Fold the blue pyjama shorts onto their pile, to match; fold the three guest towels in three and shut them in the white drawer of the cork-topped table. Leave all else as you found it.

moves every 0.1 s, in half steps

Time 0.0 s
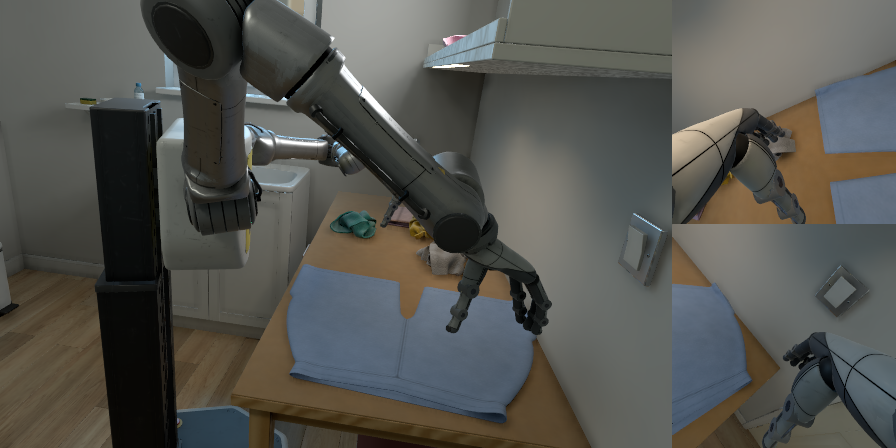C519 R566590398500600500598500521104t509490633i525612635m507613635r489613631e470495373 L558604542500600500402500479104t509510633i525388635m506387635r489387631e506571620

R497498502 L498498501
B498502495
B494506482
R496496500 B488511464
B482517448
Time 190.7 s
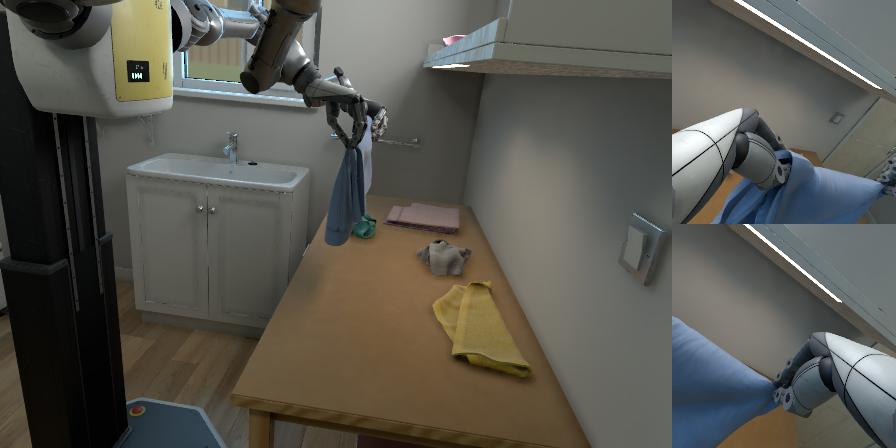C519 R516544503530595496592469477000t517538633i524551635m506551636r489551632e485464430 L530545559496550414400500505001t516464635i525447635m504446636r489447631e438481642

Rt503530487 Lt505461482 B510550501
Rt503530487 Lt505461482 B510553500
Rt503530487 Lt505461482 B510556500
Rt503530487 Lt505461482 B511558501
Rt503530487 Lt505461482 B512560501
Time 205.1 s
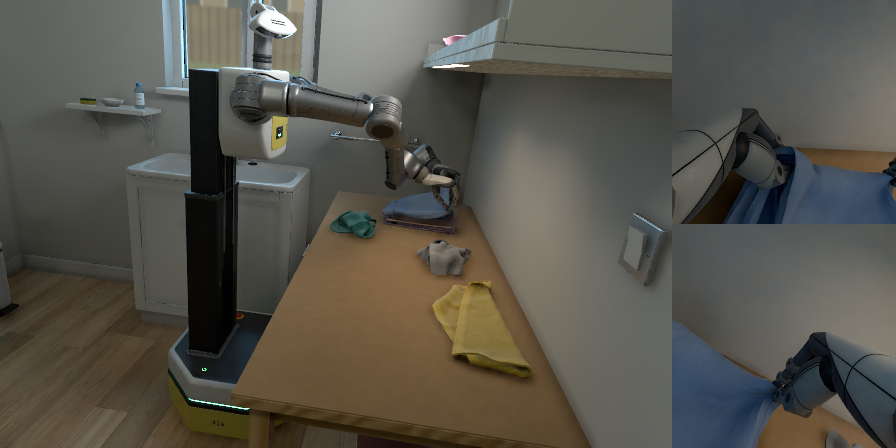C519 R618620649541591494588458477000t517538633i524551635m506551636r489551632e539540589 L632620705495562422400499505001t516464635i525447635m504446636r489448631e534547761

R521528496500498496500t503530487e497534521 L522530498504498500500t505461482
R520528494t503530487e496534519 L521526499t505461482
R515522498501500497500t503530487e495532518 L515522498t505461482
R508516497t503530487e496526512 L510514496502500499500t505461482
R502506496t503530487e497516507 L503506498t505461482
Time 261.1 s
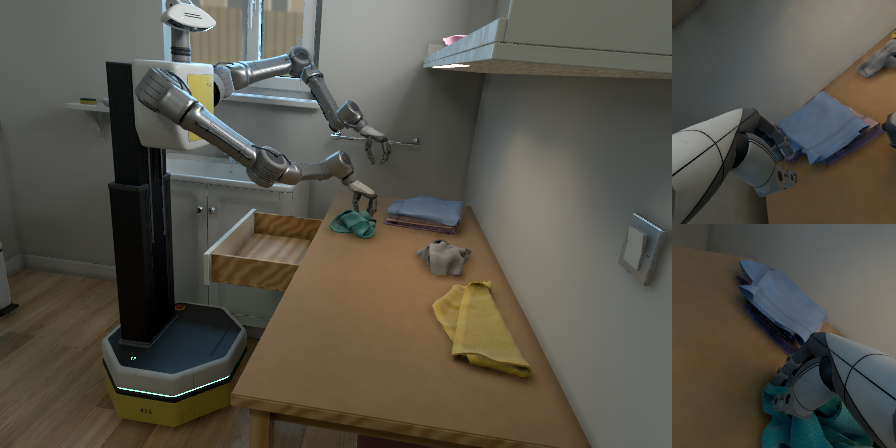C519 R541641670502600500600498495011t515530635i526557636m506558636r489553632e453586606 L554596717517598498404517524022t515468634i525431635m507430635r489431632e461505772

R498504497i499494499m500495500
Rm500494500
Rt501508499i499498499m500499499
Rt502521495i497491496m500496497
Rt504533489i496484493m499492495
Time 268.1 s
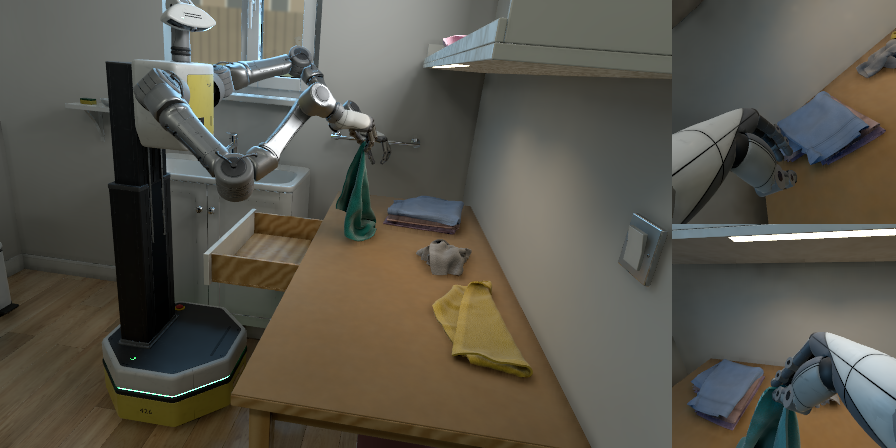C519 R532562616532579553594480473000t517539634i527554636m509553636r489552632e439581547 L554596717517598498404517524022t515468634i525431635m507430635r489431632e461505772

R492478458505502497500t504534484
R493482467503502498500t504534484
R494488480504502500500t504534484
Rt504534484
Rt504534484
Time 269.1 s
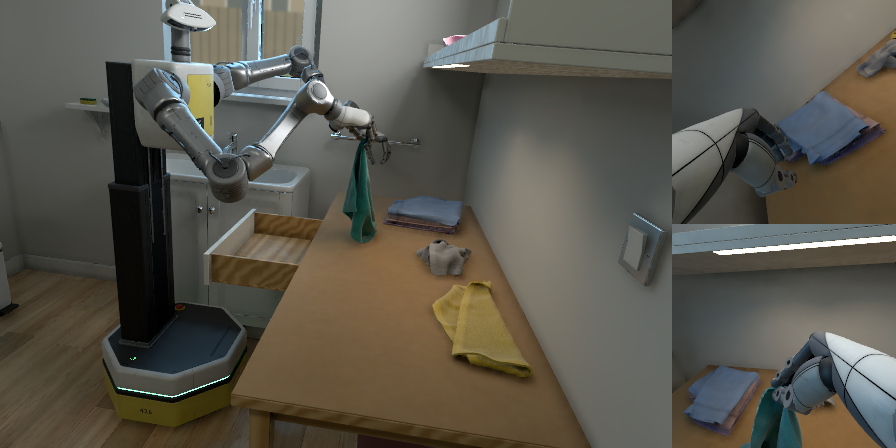C519 R531559609534576555594480471000t517539634i527554636m509553636r489552632e436581543 L554596717517598498404517524022t515468634i525431635m507430635r489431632e461505772

Rt504534484
Rt504534484
Rt504534484
Rt504534484
Rt504534484
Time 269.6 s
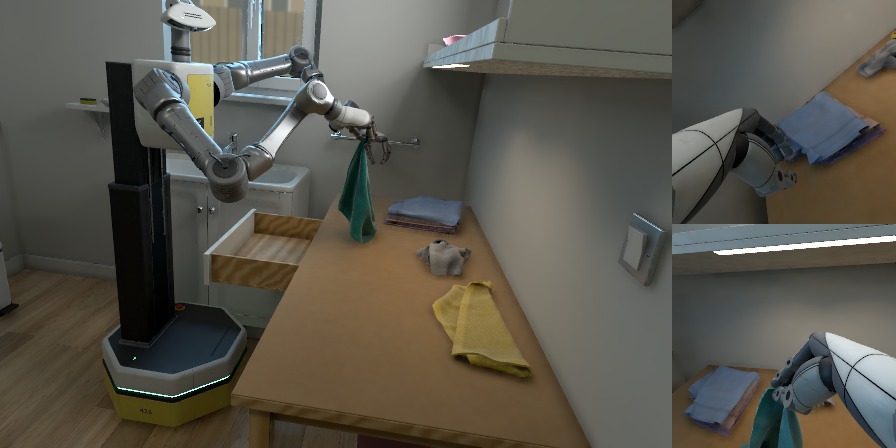C519 R531559609534576555594480471000t517539634i527554636m509553636r489552632e436581543 L554596717517598498404517524022t515468634i525431635m507430635r489431632e461505772

Rt504534484
Rt504534484
Rt504534484
Rt504534484
Rt504534484
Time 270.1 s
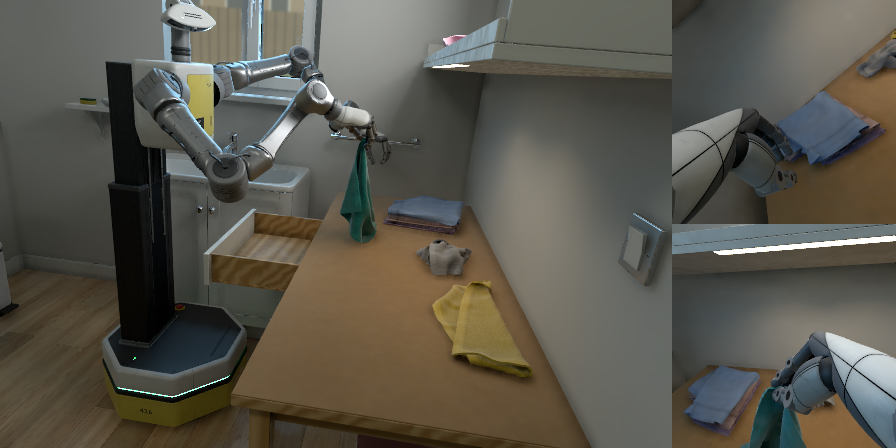C519 R531559609534576555594480471000t517539634i527554636m509553636r489552632e436581543 L554596717517598498404517524022t515468634i525431635m507430635r489431632e461505772

Rt504534484
Rt504534484
Rt504534484
Rt504534484
Rt504534484
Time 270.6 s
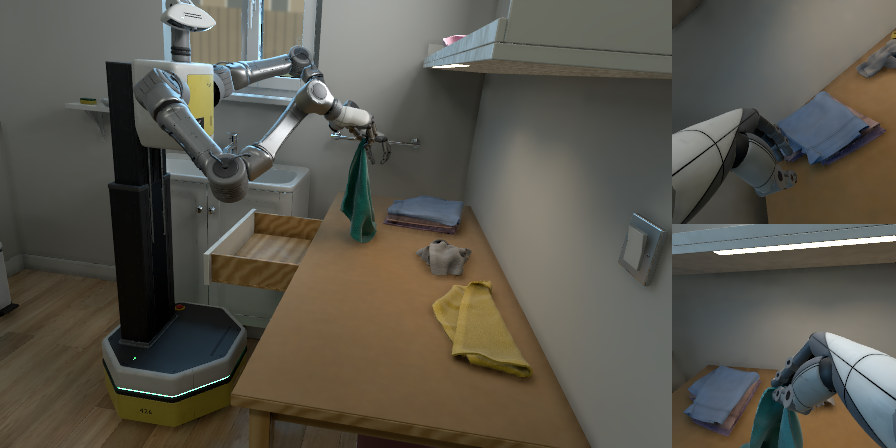C519 R531559609534576555594480471000t517539634i527554636m509553636r489552632e436581543 L554596717517598498404517524022t515468634i525431635m507430635r489431632e461505772

Rt504534484
Rt504534484
Rt504534484
Rt504534484
Rt504534484
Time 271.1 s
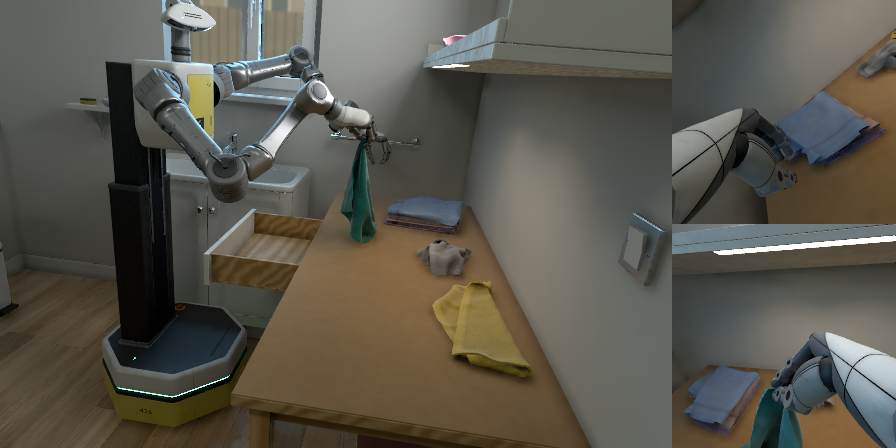C519 R531559609534576555594480471000t517539634i527554636m509553636r489552632e436581543 L554596717517598498404517524022t515468634i525431635m507430635r489431632e461505772

Rt504534484
Rt504534484
Rt504534484
Rt504534484
Rt504534484
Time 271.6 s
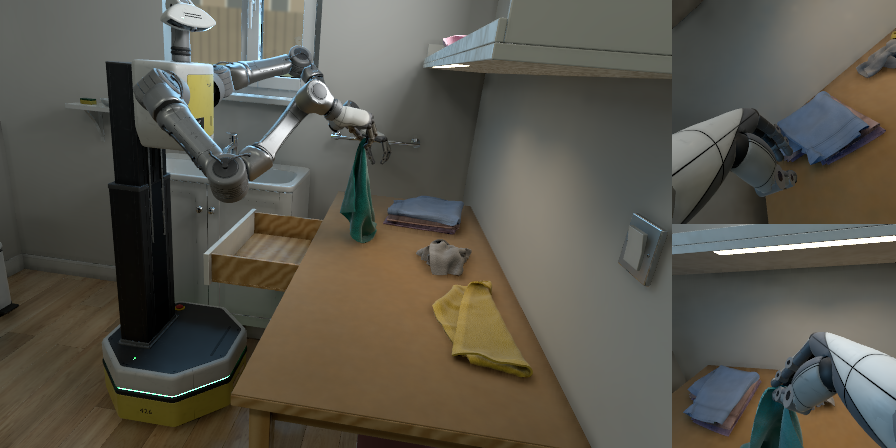C519 R531559609534576555594480471000t517539634i527554636m509553636r489552632e436581543 L554596717517598498404517524022t515468634i525431635m507430635r489431632e461505772

Rt504534484
Rt504534484
Rt504534484
Rt504534484
Rt504534484
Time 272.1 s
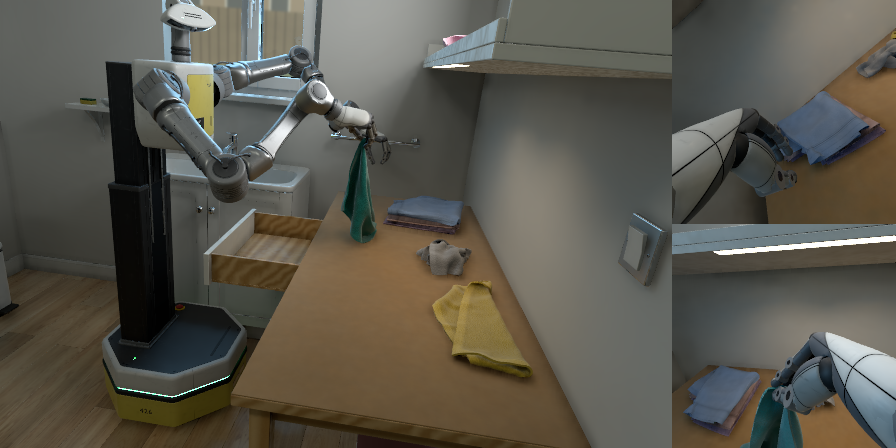C519 R531559609534576555594480471000t517539634i527554636m509553636r489552632e436581543 L554596717517598498404517524022t515468634i525431635m507430635r489431632e461505772

Rt504534484
Rt504534484
Rt504534484
Rt504534484
Rt504534484
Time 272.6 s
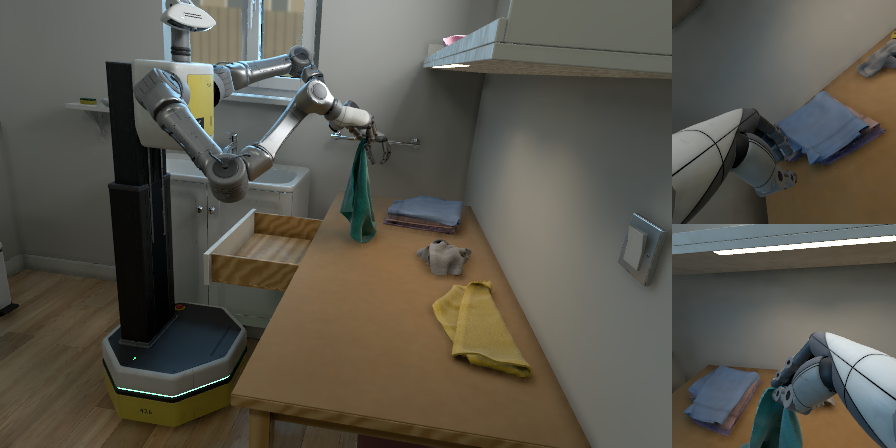C519 R531559609534576555594480471000t517539634i527554636m509553636r489552632e436581543 L554596717517598498404517524022t515468634i525431635m507430635r489431632e461505772

Rt504534484
Rt504534484 B500497500
Rt504534484 B501490500
Rt504534484 B502482500
Rt504534484 B503474500
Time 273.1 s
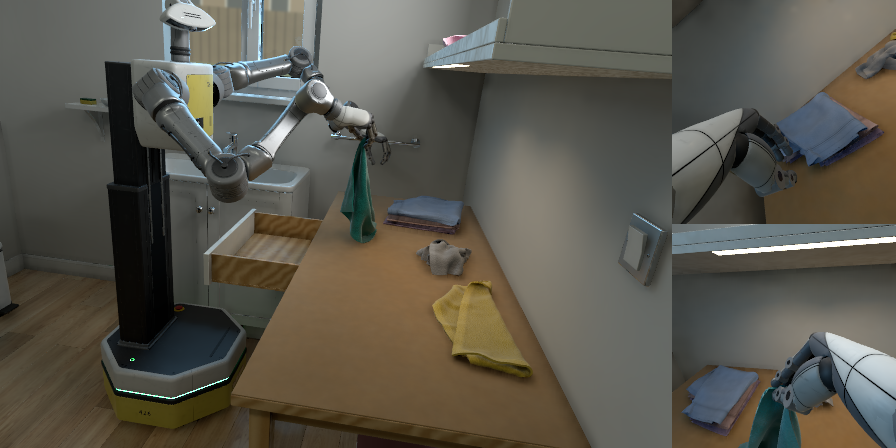C519 R531558607534576555594480471000t517539634i527554636m509553636r489552632e436581540 L554596714517598497404517524022t515468634i525431635m507430635r489431632e461505769

Rt504534484 B503466499
Rt504534484 B504458499
Rt504534484 B505452500
Rt504534484 B506446500
Rt504534484 B506441500
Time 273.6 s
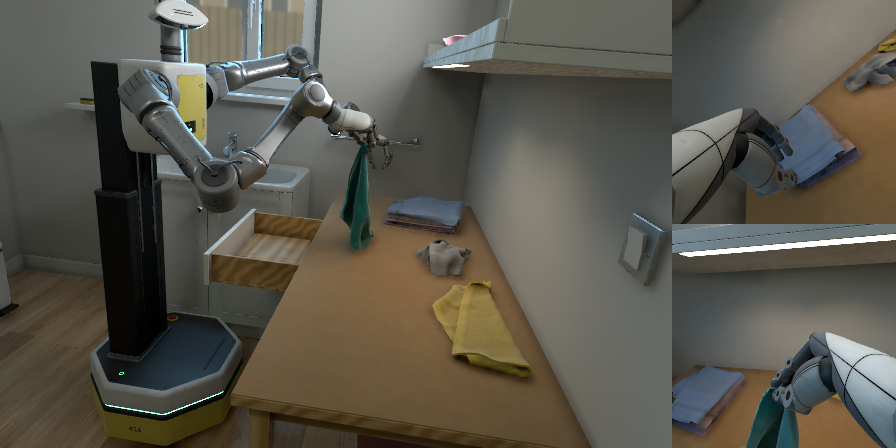C519 R530559584534576555594480471000t517539634i527554636m509553636r489552632e435581518 L553596691517598498404517524022t515468634i525431635m507430635r489431632e460505747

Rt504534484 B506436499
Rt504534484 B507432499
Rt504534484 B507428499
Rt504534484 B508426499
Rt504534484 B508425499
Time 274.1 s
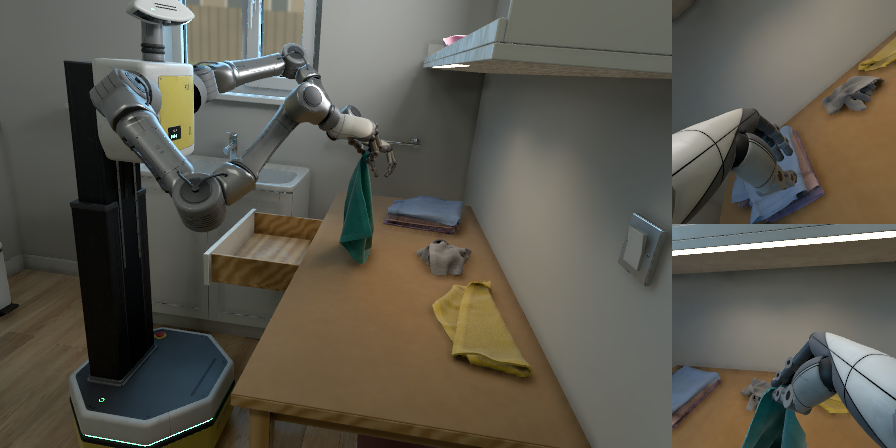C519 R529559548534576555593480471000t517539634i527554636m509553636r489552632e434581482 L552596655517598498405517524022t515468634i525431635m507430635r489431632e459505711

Rt504534484 B508424499
Rt504534484 B507424500
Rt504534484 B507425500
Rt504534484 B507427499
Rt504534484 B507430499
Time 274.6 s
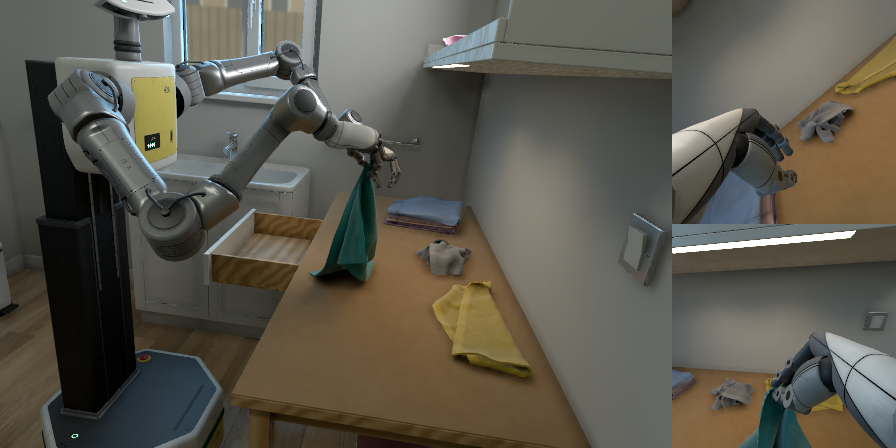C519 R527559509534576555593480470000t517540634i527554636m509553636r489552632e432581443 L551595616517598498405517524022t515468634i525431635m507430635r489431632e458505672

Rt504534484 B507434499
Rt504534484 B507439499
Rt504534484 B506444499
Rt504534484 B505449500
Rt504534484 B504456500
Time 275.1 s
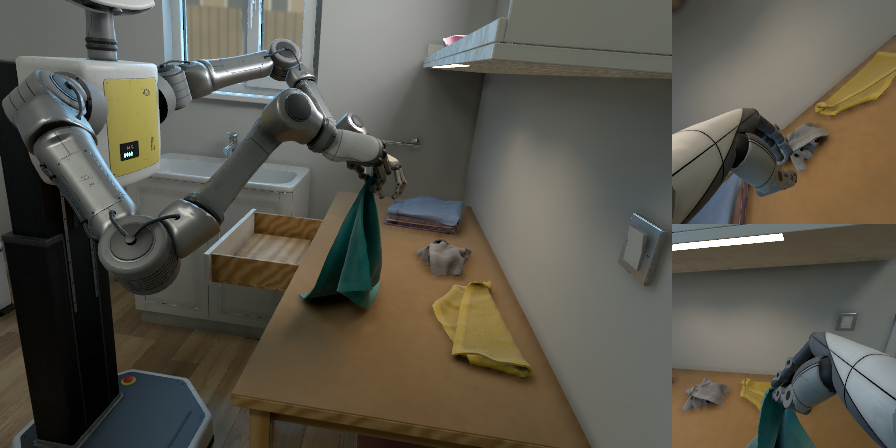C519 R526559477534576555593480470000t517540634i527554636m509553636r489552632e431581412 L550596585517598498405517525022t515468634i525431635m507430635r489431632e457505641

Rt504534484 B504463500
Rt504534484 B503470500
Rt504534484 B502478500
Rt504534484 B501486500
Rt504534484
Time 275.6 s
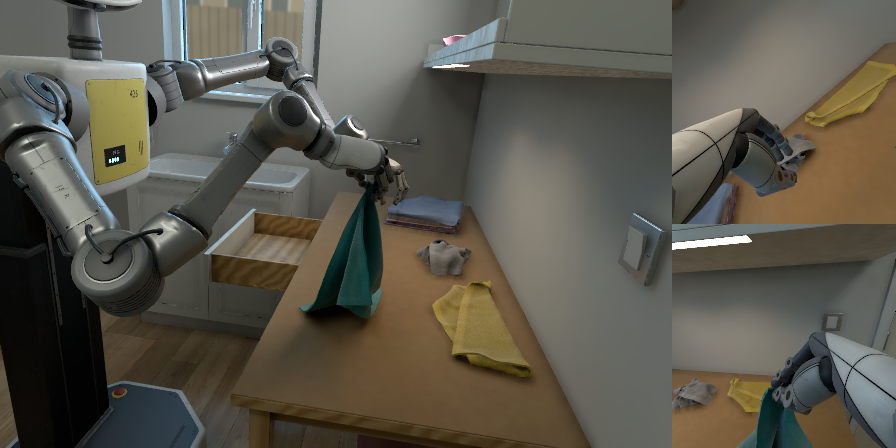C519 R526559463534576555593480470000t517540634i527554636m509553636r489552632e430581398 L549595570517598498405517525022t515468634i525431635m507430635r489431632e457505627

Rt504534484
Rt504534484
Rt504534484
Rt504534484
Rt504534484
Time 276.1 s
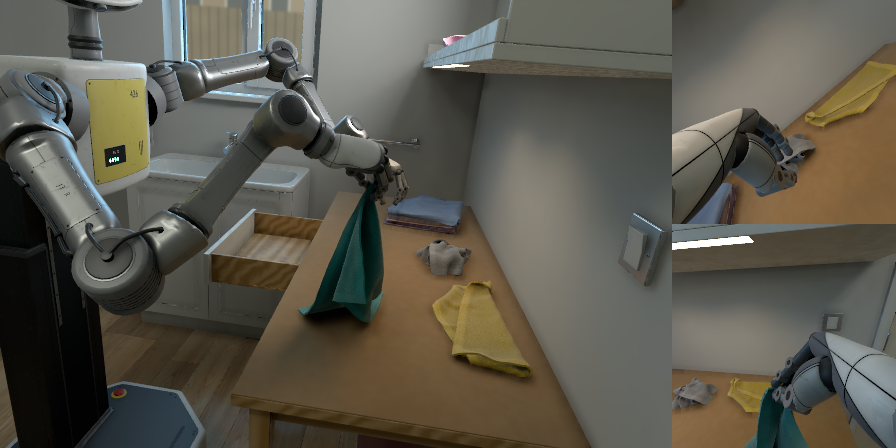C519 R526559463534576555593480470000t517540634i527554636m509553636r489552632e430581398 L549596571517598497405517525022t515468634i525431635m507430635r489431632e457505627

Rt504534484
Rt504534484
Rt504534484
Rt504534484
Rt504534484
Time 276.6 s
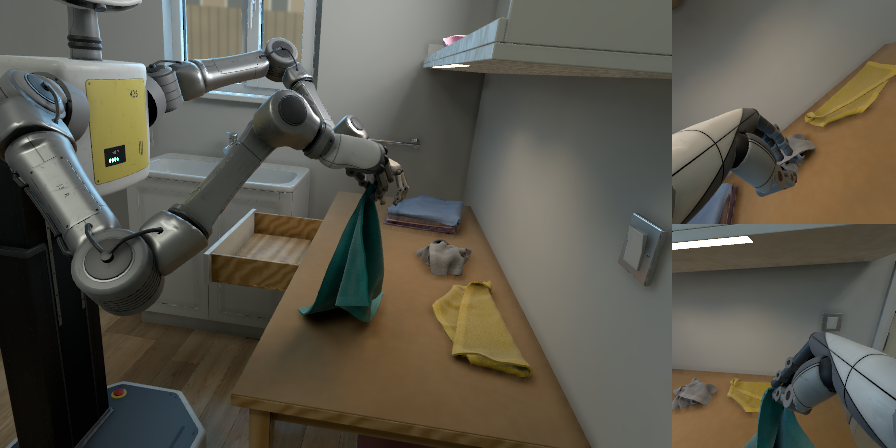C519 R526559463534576555593480470000t517540634i527554636m509553636r489552632e430581398 L549596571517598497405517525022t515468634i525431635m507430635r489431632e457505627

Rt504534484
R497492499t504534484 L497492499
R497482499t504534484e501486502 L497482499e506488494
R497470499t504534484e501472502 L497470499e506474494
R496458498t504534484e501460502 L496456498e506462494
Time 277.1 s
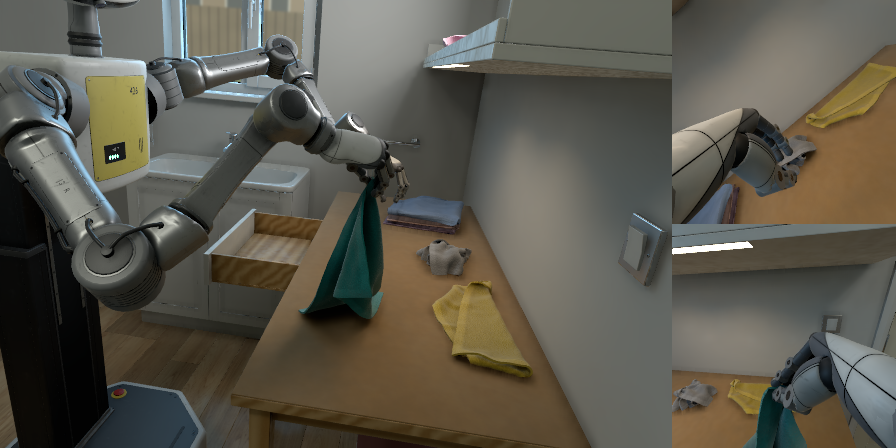C519 R526556463534576555593480470000t517540634i527554636m509553636r489552632e430578398 L549593571517598497405517525022t515468634i525431635m507430635r489431632e456502627

R496450498t504534484e504454502 L496448498e504456495
R497442499t504534484e507448503 L497440499e503450493
R497446499t504534484e506450501 L497446499e505452492
R497452499t504534484e503456501 L497454499e506458494
R497460499t504534484e501460502 L499460498e507464493
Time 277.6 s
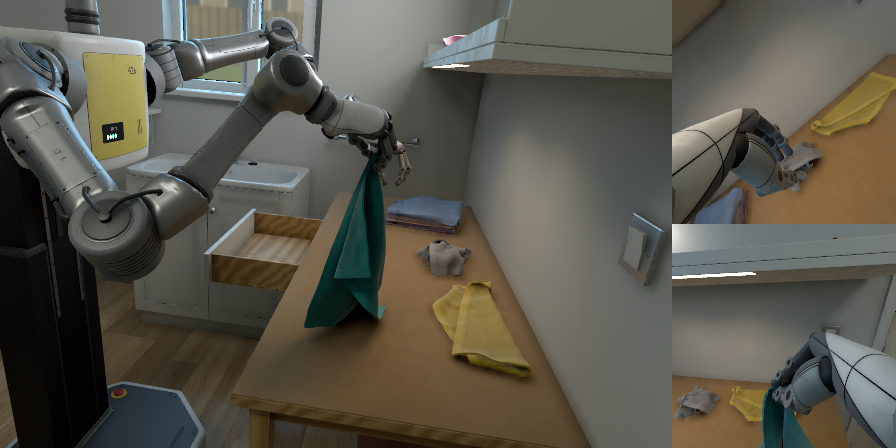C519 R526543463534576555593480470000t517540634i527554636m509553636r489552632e431566398 L549580571517598497405517525022t515468634i525431635m507430635r489431632e456490627

R497458499t504534484e502460503 L499458498e506462494
R497458499t504534484e501460502 L497458499e506462494
R497458499t504534484e499460503 L497458499e506464494
R496456498t504534484e501458502 L497454499e506460494
R496456498t504534484e501458502 L497456499e506460494
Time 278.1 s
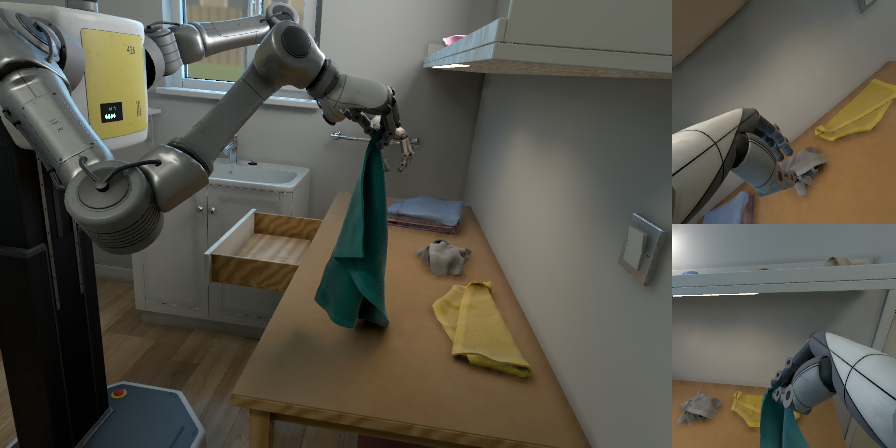C519 R526532463534576555593480470000t517540634i527554636m509553636r489552632e431556398 L549569571517598497405517524022t515468634i525431635m507430635r489431632e456479627

R497456499t504534484e501458502 L496458498e506462494
R497458499t504534484e502458503 L497458499e506462494
R497456499t504534484e502458503 L497454499e506460494
R496454498t504534484e502458503 L497452499e506458494
R497456499t504534484e501458502 L496454498e506460494
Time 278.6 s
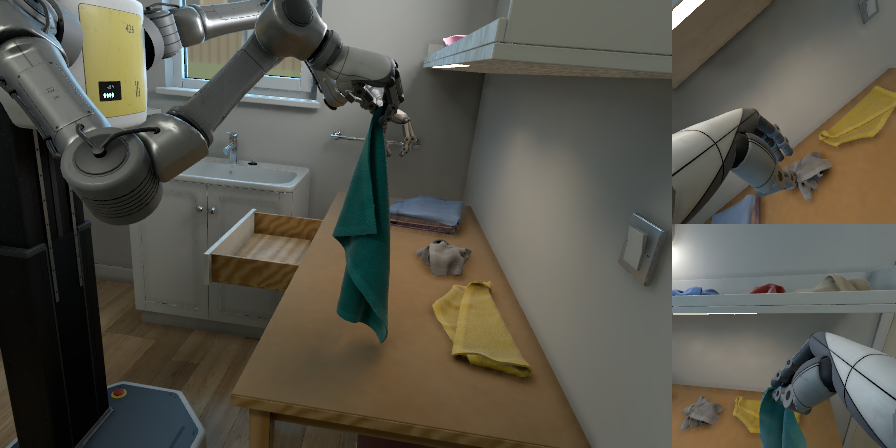C519 R526522463534576555593480470000t517540634i527554636m509553636r489552632e431545398 L549558571517598497405517525022t515468634i525431635m507430635r489431632e456468627

R497462499t504534484e499462503 L496462498e508466495
R497474499t504534484e497470502 L497474499e508476495
R497486499t504534484
Rt504534484
Rt504534484
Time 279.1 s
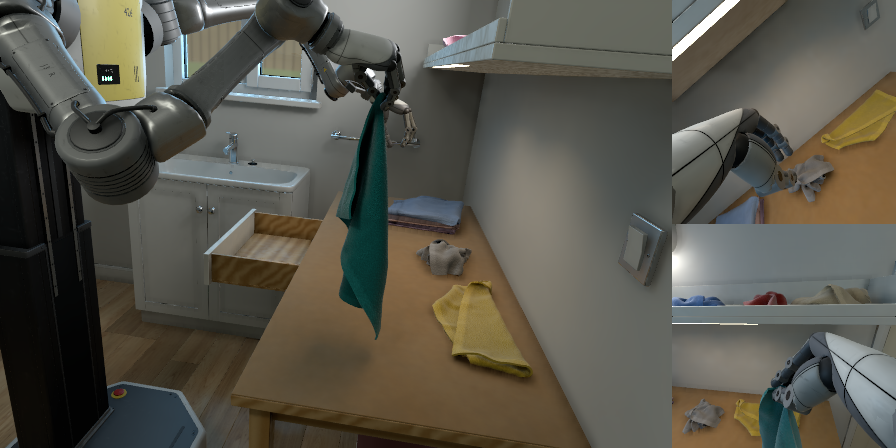C519 R526516463534576555593480470000t517540634i527554636m509553636r489552632e430539398 L549553571517598498405517525022t515468634i525431635m507430635r489431632e457463627

Rt504534484
Rt504534484
R494496499t504534484
Rt504534484 Lt500501500i499498500m500499500r500498500
R494496499499496498500t504534484 L494496499498500501500t499504500i499495501m500496501r500495500
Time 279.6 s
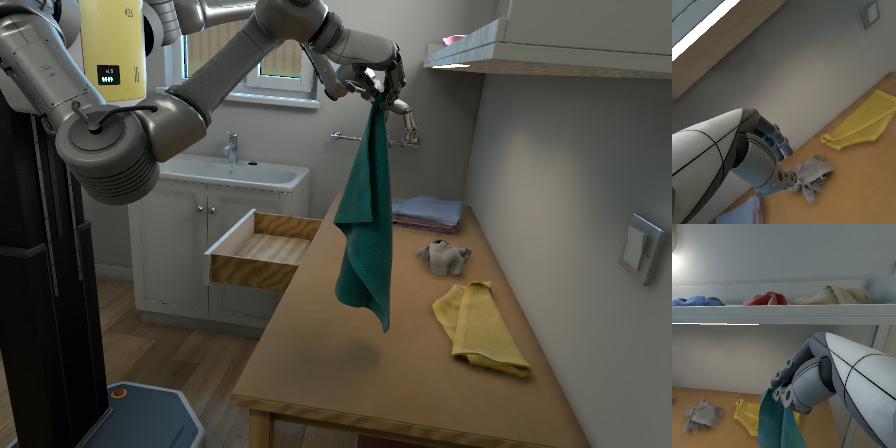C519 R526516463534576555593480470000t517540634i527554636m509553636r489552632e430539398 L549553571517598498405517525022t515469634i525431635m507430635r489430632e457463627

R492494503496492498500t504534484 L493498500496500500500t499508500i500492501m500493501r500492500
R489492505492486495500t504534484 L489498502494498501500t498510500i500490500m500490500r500490500
R484490508489480493500t504534484 L488500503492498503500t498511500i500489500m500489500r500489500
R482488509487476491500t504534484 L487498501489498502500t498511500i500489500m500489500r500489500
R484488508487476491500t504534484 L485500502489498502500t498511500i500490500m500490500r500490500
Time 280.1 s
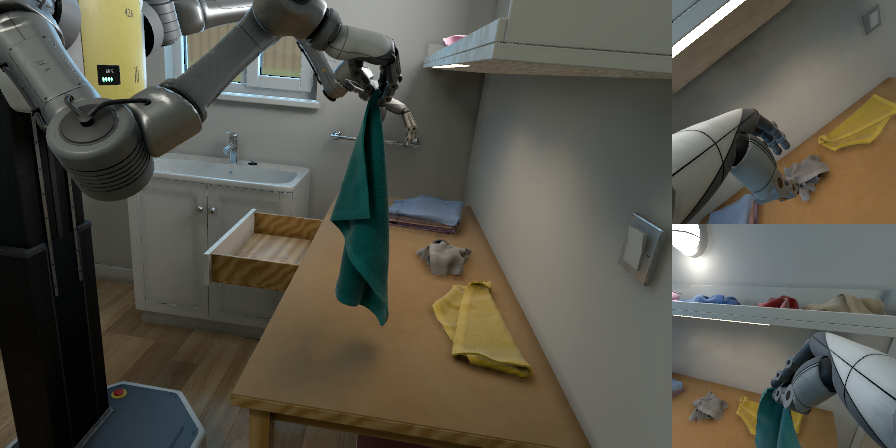C519 R523515465530579553595474485000t517539634i527554636m509553636r489552632e429536395 L548553571516598492404517522052t513483634i525415636m507415636r489415632e455464630

R484488508487476491500t504535484 L485502502489498502500t498510500i500490500m500490500r500490500
R484490508487476491500t504535484 L486502500490498504500t499508500i500492500m500492500r500492500
R484490508487476491500t504535484 L487502501490498504500m500495500
R485490507487476491500t504535484 L485504502489498502500
R485490507485474491500t504535484 L484504501489498502500
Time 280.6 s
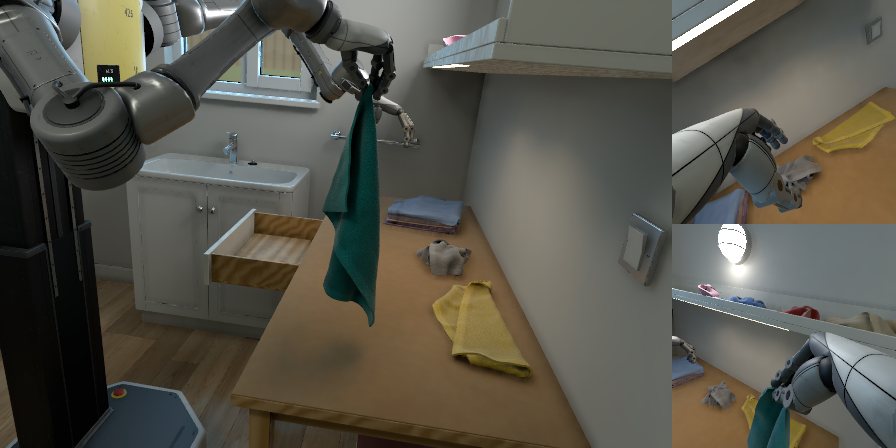C519 R520513467525583550594466508000t517539634i527554636m509553636r489552632e428531390 L544555571514598483403517519074t511494634i525404636m507404636r489404632e452467634

R484490508486474492500t504535484 L484504501489498502500
R484492508487476491500t504535484 L484502501489498502500
R485492507487476491500t504535484 L484506501490498504500
R485492507487476491500t504535484 L486504500489498502500
R486492504487476491500t504535484 L484506501488498503500
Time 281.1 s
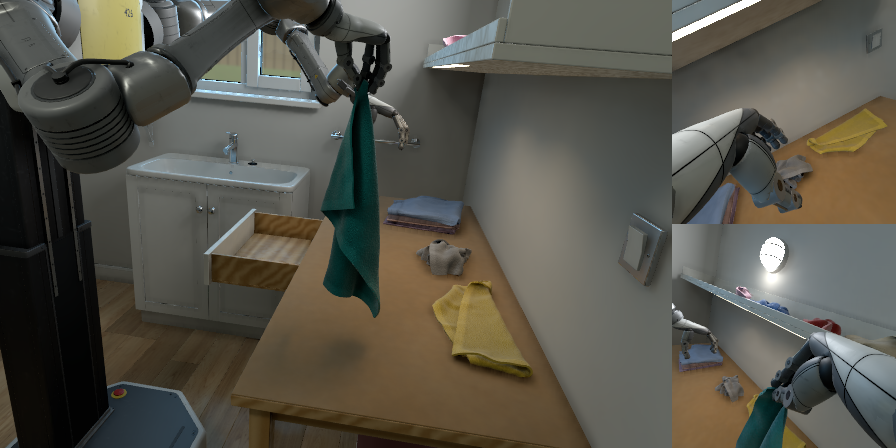C519 R516512469522587544586462533000t517539634i527554636m509553637r489552632e428525387 L541556571512596475403516516074t511494634i525404636m507404636r489403632e449471638

R484496505487476491500t504535484 L484504501488498503500
R485496507486476492500t504535484 L484504501490498504500
R487496506489474493500t504535484 L483506499490498504500
R489496505490474495500t504535484 L483506496489498502500
R488498503492472495500t504535484 L482510497488498503500
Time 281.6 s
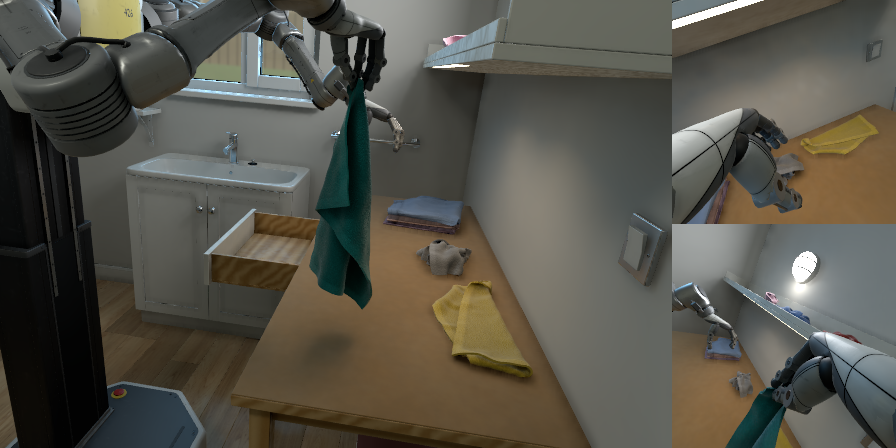C519 R514511471518590539574461555000t517539634i527554636m509553637r489552632e429520385 L537558571510594466402515512074t511494634i525404636m507404636r489403632e446476642

R489496505493472497500t504535484 L481510496488498503500
R489496505493472497500t504535484 L481510493488500503500
R489496505491474496500t504535484 L481510493489498502500
R489498505491472496500t504535484 L481510493489498502500
R489498505491472496500t504535484 L480510491489498502500
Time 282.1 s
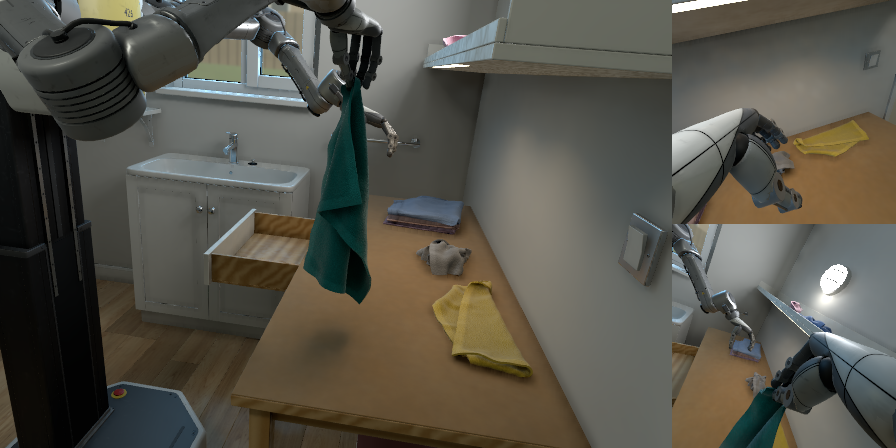C519 R511511472512593536557464574000t517539634i527553636m509553637r489552632e431515385 L533561569508590457401513510074t511494634i525404636m507404636r489403632e443482645

R489498505492472495500t504535484 L481512488488498503500
R489496505492474495500t504535484 L481512488488498503500
R490498504491472496500t504535484 L480512487488498503500
R490496504491472496500t504535484 L480512487489498502500
R489496505492472495500t504535484 L480514487488498503500
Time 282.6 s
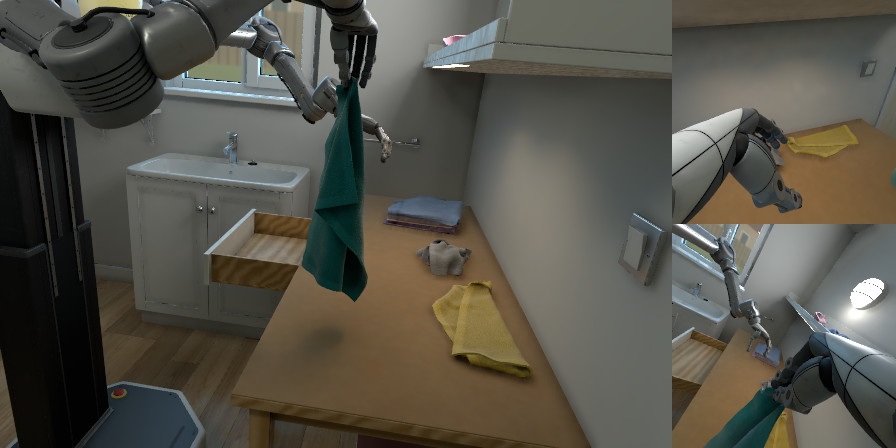C519 R509511473507595531535468588000t517539634i527553635m509554637r489552632e436512389 L529564566507585448401511506074t511494634i525404636m507404636r489403632e440490648

R489496502492474495500t504535484 L480514487488498503500
R491496501491474496500t504535484 L478512488489498505500
R491498501492472498500t504535484 L480512487490498504500
R489498502493472497500t504535484 L481512488489498502500
R490498499494472494500t504535484 L481512488489498502500
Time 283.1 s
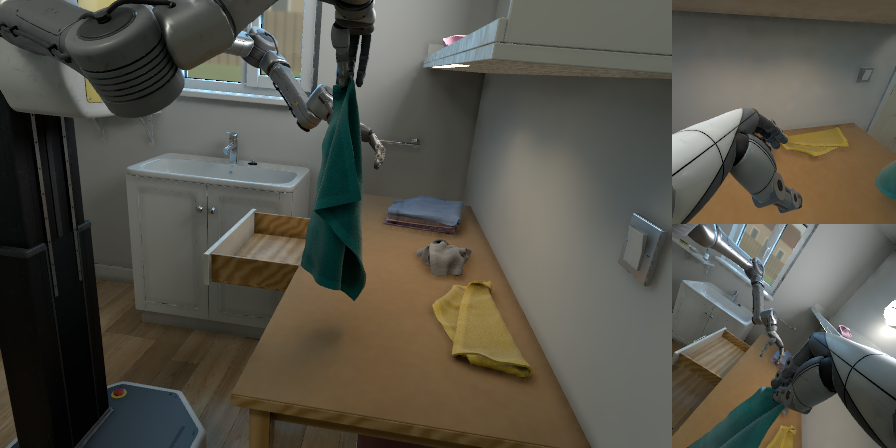C519 R507511474503596526512474596000t517539634i527553635m509554637r489552632e441509393 L524568563505580440400509504074t511494634i525404636m507404636r489403632e436498650

R490496499496472493500t504535484 L481510488489498502500
R490496499497472495500t504535484 L482510486488498503500
R490500499497472495500t504535483 L480512487488498503500
R490500499496472493500t504535483 L480510487489498502500
R491498501496472493500t504535483 L482510486489498502500
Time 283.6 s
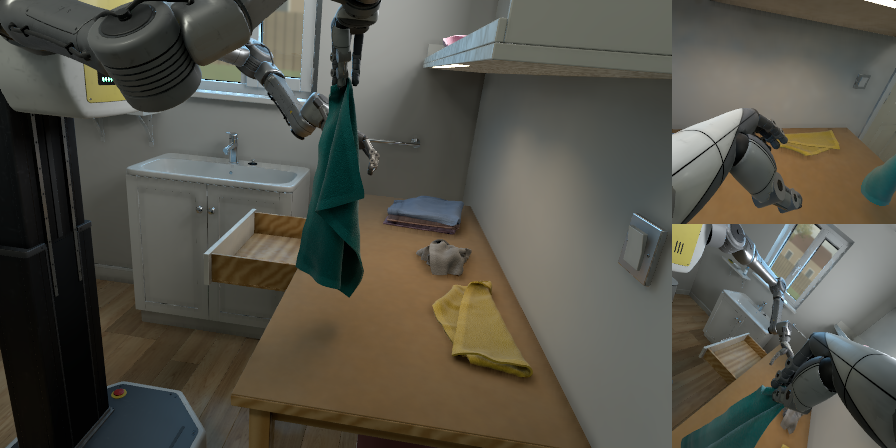C519 R505512474503597524487477596000t517539634i526553635m509554637r489552632e444507398 L520571560504574433400507501074t511494634i525404636m507404636r489403632e432507651

R490498499497472495500t504535483 L480510484489498502500
R490500499497472495500t504535483 L480512484488498503500
R493500500496472493500t504535483 L480510484488498503500
R493500500496472493500t504535483 L480510484490498504500
R490500499495472496500t504535483 L480510484490498504500
